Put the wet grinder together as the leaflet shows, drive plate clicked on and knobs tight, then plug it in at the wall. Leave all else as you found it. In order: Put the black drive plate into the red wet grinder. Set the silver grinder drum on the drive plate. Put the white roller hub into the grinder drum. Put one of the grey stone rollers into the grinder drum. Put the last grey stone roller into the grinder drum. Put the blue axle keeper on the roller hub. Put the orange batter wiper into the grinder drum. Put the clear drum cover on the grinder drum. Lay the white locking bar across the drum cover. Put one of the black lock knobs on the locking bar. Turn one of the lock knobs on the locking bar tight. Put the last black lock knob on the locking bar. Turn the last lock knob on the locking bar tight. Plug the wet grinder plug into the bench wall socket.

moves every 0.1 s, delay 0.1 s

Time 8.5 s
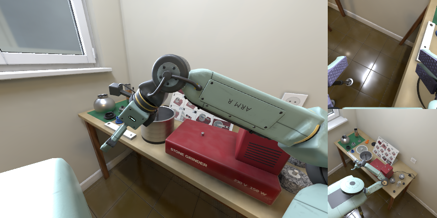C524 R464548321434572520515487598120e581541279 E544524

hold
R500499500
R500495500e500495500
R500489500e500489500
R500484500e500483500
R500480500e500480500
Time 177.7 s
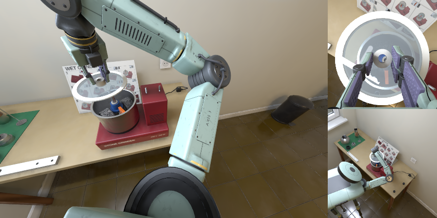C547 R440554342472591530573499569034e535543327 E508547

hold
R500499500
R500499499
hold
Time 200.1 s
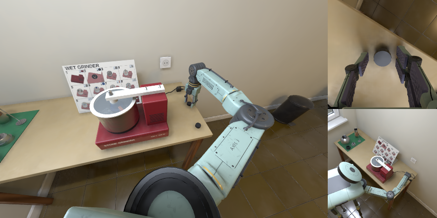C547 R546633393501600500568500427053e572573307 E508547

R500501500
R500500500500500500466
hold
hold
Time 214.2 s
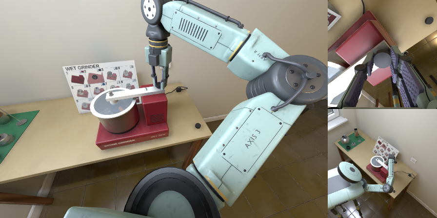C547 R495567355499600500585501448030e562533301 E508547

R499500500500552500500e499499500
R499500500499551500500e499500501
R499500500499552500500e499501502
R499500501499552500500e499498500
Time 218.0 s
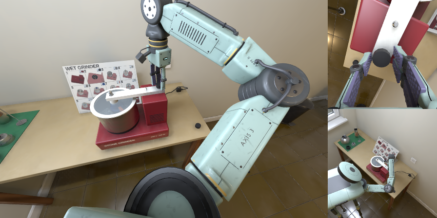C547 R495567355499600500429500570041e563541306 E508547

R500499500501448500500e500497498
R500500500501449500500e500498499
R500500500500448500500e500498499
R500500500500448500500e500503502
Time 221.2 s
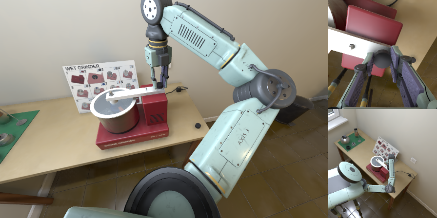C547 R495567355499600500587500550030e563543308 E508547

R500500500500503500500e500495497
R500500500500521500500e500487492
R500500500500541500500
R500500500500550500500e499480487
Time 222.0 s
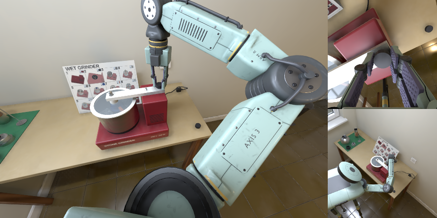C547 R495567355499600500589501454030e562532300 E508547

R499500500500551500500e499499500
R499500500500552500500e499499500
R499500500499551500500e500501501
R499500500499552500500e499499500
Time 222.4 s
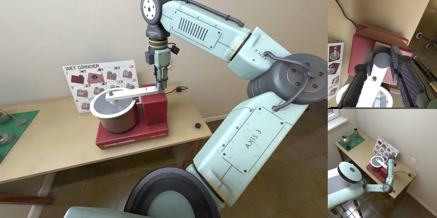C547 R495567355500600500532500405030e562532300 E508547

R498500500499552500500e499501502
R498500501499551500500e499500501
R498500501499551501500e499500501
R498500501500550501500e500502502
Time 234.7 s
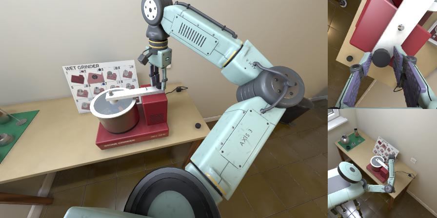C547 R495568355499600500423499564041e563541306 E508547

R500500500500446500500e500499499
R500500500500448500500e500499499
R500500500500448500500e500498499
R500500500500447500500e500501501
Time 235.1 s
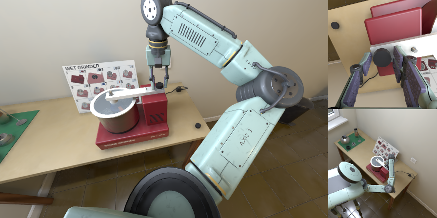C547 R495568355499600500402499479041e563541306 E508547

R500500500500448500500e500499499
R500500500500447500500e500498499
R500500500501447500500e500499499
R500500500501448500500e500502501
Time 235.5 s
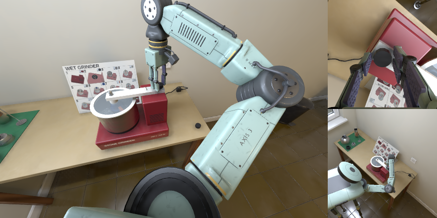C547 R495568355499600500447499415041e563541306 E508547

R500500500500447500500e500503502
R500500500500447500500e500498499
R500500500500446500500e500500500
R500500500500448500500e500499499
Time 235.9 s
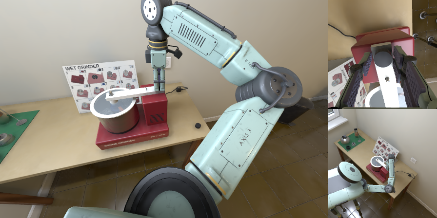C547 R495568355499600500515500401041e563541306 E508547

R500500500501448500500e500499499
R500500500501448500500e501500499
R500500500500447500500e500498499
R500500500500447500500e500502502
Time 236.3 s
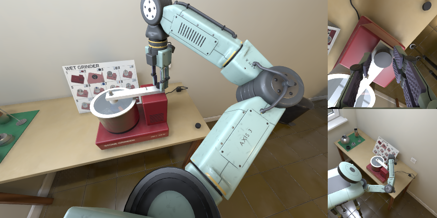C547 R495568355500600500586500449041e563540306 E508547

R500500500500446500500e500501501
R500500500500449500500e500503502
R500500500500465500500
R500500500500487500500
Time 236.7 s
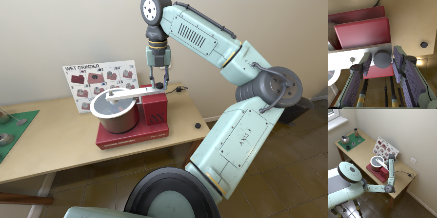C547 R495568355500600500599500517041e563542307 E508547

hold
R500500500500500500477
hold
hold
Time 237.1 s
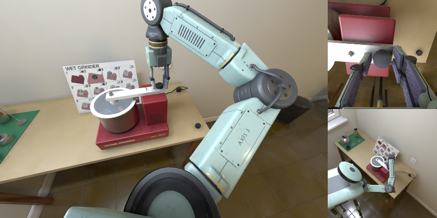C547 R495568355500600500596500528040e563543307 E508547

hold
hold
hold
hold
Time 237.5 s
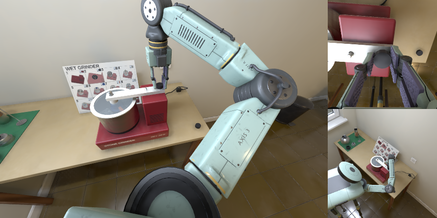C547 R495568355500600500596500528030e563543307 E508547

hold
R500500500500502500500
R500500500500518500500e500491494
R500500500500539500500e500482488
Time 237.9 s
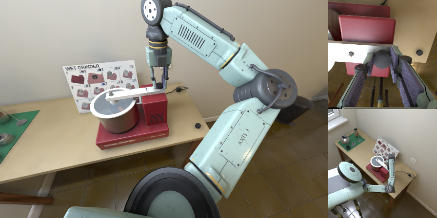C547 R495568355500600500597501524029e563541306 E508547

R500500500500550500500e500478485
R500500500500552500500
R499500500500553500500
R499500500500552500500e498491495
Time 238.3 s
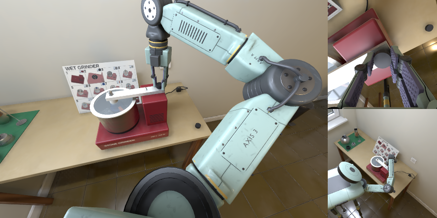C547 R495568355499600500592501460029e563535302 E508547

R499500500500552500500e499500501
R499500500500552500500e499501502
R499500500499552500500e499498500
R498500501499553500500e499500502
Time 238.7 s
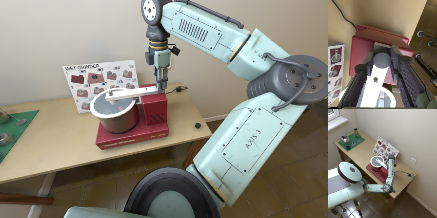C547 R495568355500600500527500404029e562532300 E508547

R498500501499554500500e498498500
R498500501499553500500e499500501
R498500501499552501500e500505505
R498500502499553501500e500502502
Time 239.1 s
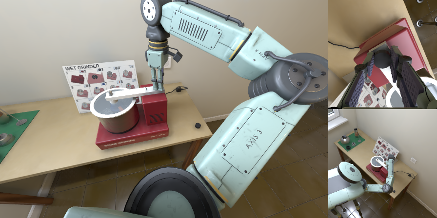C547 R495568355500600500459500409029e562532300 E508547

R498500502499552501500e499502502
R498500502500553501500e499501501
R499500502500553501500e500500500
R499500502500554501500e500502502
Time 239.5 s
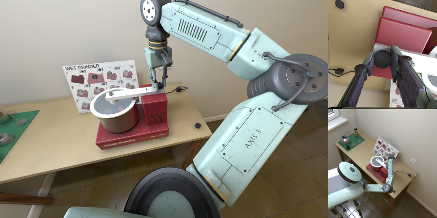C547 R495568355500600500406500466029e562532300 E508547

R499500502500554501500e500503503
R499500503500553501500e500501501
R499500503500553501500e501503502
R500500502500554501500e500499499
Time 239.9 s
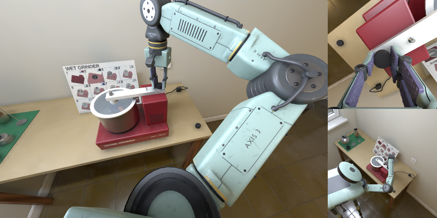C547 R495568355500600500410500543029e562532301 E508547

R500500500500484500500e500498498
hold
hold
hold
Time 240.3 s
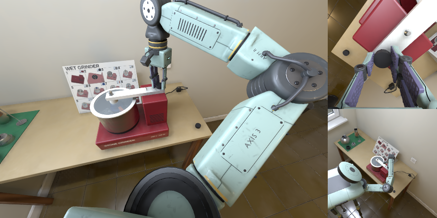C547 R495568355501600499414501550030e562532300 E508547

hold
R499500500500505501500
R499500500501512500500e501504502
R499500500501517500500e502508504
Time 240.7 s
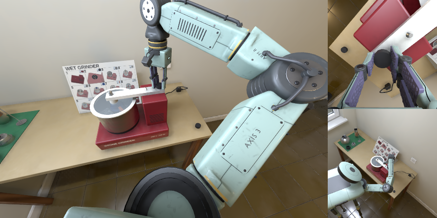C547 R495568355501600499415501553030e562532301 E508547

R500500500500517501500
R500500501500511501500
hold
hold
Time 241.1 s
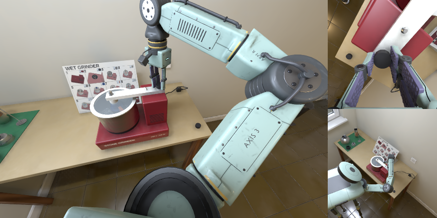C547 R495568355501600499426501567030e562533301 E508547

R500500501500502501515
hold
hold
hold
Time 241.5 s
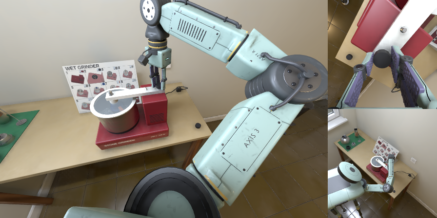C547 R495568355500600499426501568039e562533301 E508547

R500500499
hold
hold
hold
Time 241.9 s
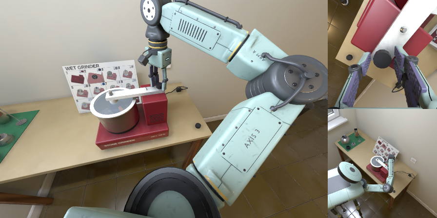C547 R495568355500600499427500568045e562533301 E508547

R502485500500500500507
R507472499500499500500
R524477496500496500500
R542490494500494499500
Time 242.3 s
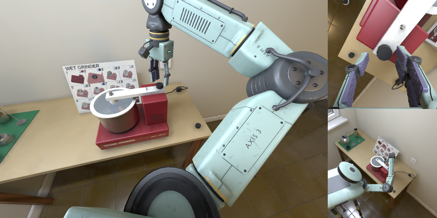C547 R497560354500600499426500567052e562531300 E508547

R551498493500494500500e526511475
R549500492500493500500e524511475
R542500493500494499500
R535501495500495499500e514508483
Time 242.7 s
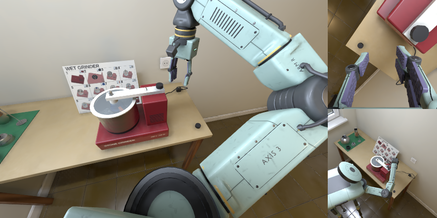C547 R520559351500600500419500559052e573537289 E508547

R537507495499494499500e513501475
R541514494500493499500e515505472
R539525494500492500500e517511471
R535536495500491500500e516513472
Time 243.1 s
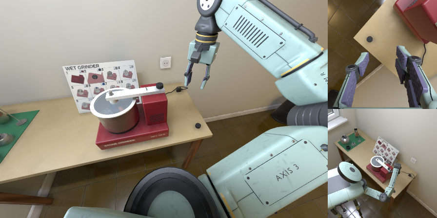C547 R537565348500600500413500550052e580540277 E508547

R528545496500491499500e515519479
R520548497500491499500e513519482
R514551498500492500500e510514483
R511552498500493500500e509518487
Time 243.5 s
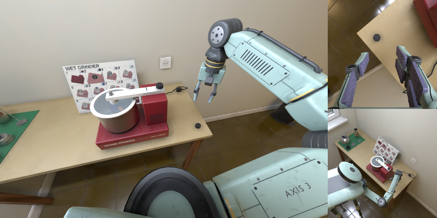C547 R546583347501600500408501539052e584546271 E508547

R509552498500493500500e510526491
R508552499500493500500e509529494
R507552499501492500500e508528493
R506549499501493500500e506527495
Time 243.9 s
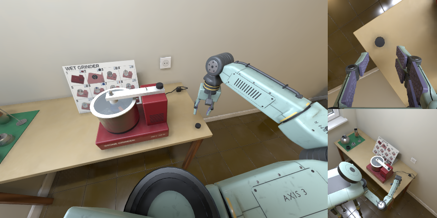C547 R550609346500600500404500527052e589559266 E508547

R505540499500495500500e504521497
R504531499500496500500
R503516500
hold
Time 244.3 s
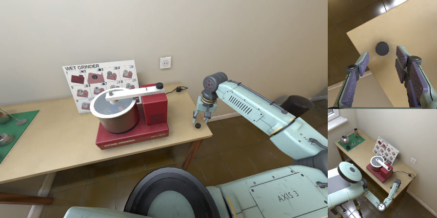C547 R552623346500600500402500522052e590566265 E508547

R500500500
hold
R500501500
R499509500
R499518500
